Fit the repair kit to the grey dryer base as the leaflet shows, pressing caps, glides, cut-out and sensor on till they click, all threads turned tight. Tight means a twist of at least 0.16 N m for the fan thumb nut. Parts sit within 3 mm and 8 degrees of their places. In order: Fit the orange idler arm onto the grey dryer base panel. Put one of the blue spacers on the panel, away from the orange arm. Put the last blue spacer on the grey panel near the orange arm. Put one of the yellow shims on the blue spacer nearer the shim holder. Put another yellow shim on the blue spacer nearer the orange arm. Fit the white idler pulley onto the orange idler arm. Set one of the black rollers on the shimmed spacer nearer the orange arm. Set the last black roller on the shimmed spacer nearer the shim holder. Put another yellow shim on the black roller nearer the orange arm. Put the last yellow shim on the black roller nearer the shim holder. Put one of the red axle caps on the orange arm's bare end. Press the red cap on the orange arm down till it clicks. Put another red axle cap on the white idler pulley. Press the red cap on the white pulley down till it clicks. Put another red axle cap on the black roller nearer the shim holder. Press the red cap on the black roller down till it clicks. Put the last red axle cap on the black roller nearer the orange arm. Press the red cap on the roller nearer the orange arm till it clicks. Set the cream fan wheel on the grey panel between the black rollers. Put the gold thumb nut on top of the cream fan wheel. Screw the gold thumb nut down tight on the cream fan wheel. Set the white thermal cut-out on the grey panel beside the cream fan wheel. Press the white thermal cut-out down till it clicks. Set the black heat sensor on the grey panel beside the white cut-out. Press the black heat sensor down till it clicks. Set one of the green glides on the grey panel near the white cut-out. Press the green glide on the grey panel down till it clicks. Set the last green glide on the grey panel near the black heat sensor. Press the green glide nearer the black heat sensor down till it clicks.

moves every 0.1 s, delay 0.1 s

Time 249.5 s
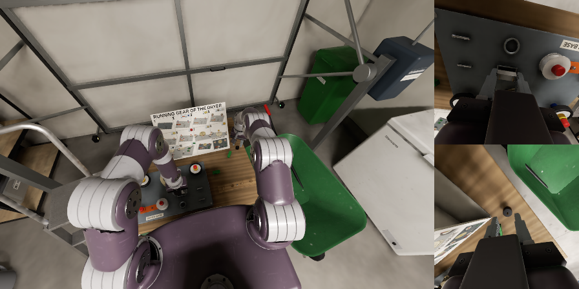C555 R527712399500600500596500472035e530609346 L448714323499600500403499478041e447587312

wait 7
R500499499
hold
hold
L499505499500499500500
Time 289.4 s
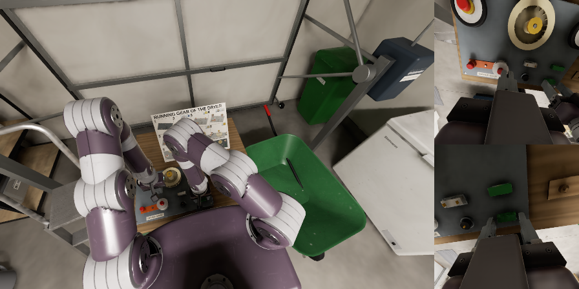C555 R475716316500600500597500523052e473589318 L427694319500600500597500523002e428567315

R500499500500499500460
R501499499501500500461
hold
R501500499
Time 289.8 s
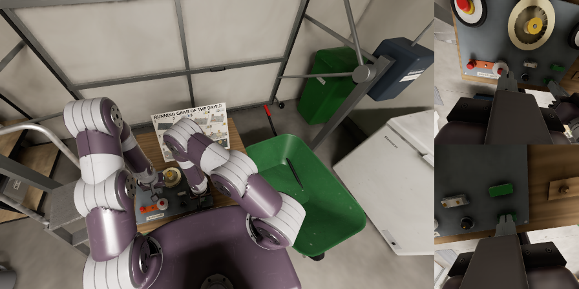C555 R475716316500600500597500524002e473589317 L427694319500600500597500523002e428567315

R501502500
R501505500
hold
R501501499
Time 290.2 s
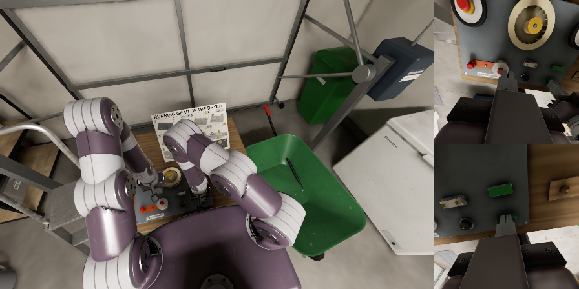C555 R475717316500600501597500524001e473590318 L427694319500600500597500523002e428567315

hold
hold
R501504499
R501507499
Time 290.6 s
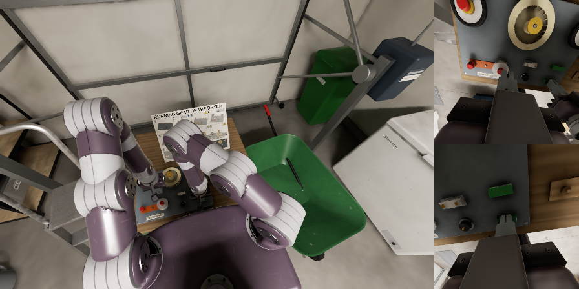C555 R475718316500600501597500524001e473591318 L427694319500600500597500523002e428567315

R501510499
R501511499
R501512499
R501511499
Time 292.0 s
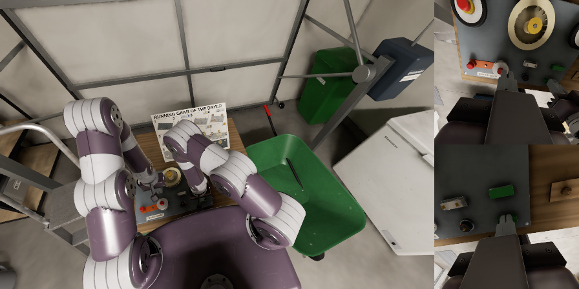C555 R474718317500600501597500524001e473591318 L427694319500600500597500523002e428567315

R506471500
R510460502500500500520 L501499499500500500512
R514454502
R516453502500500500516 L501499499500500500512
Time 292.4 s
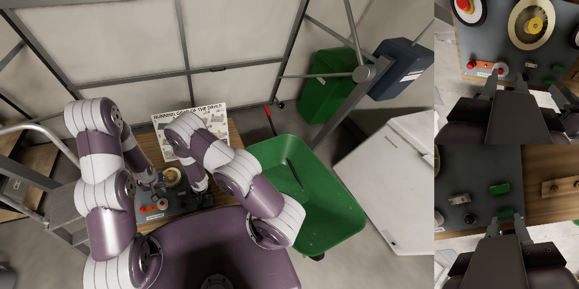C555 R476708317500600501597500524040e477580317 L427695319501600500597500523037e428567315

R516453503
R514456503500500500504 L501499500500500500511
R511466502
R508478500
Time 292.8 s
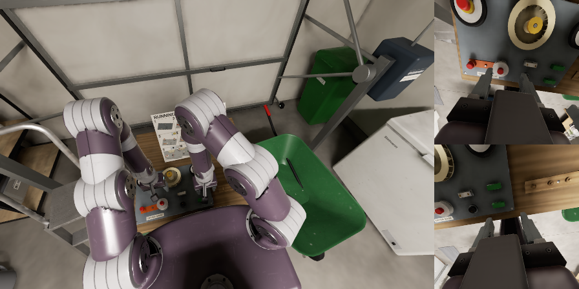C555 R482689319499600501597501524060e488562313 L427694319501600499597499523060e427567315

R504489500499500499500
hold
hold
R501500499
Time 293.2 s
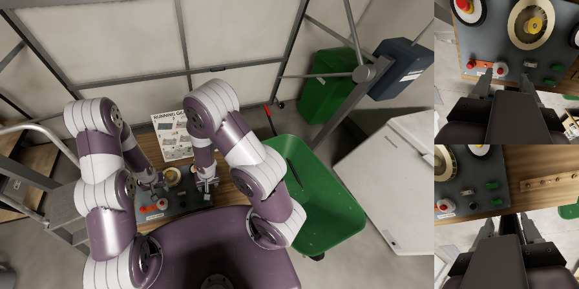C555 R484683319500600500597500524060e492556311 L427694319501600499597499523060e427567315

hold
hold
hold
hold
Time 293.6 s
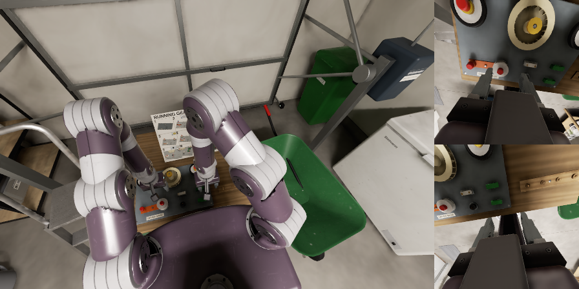C555 R484683319500600500597500524060e492556311 L427694319501600499597499523060e427567315

hold
hold
hold
hold
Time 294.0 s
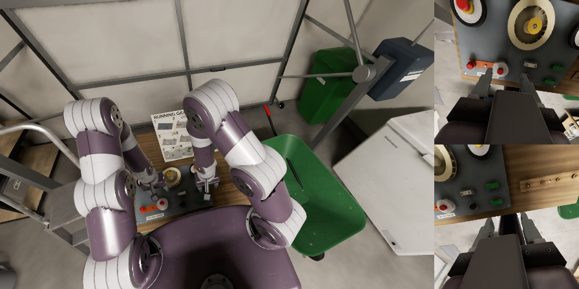C555 R484683319500600500597500524060e492556311 L427694319501600499597499523060e427567315

done
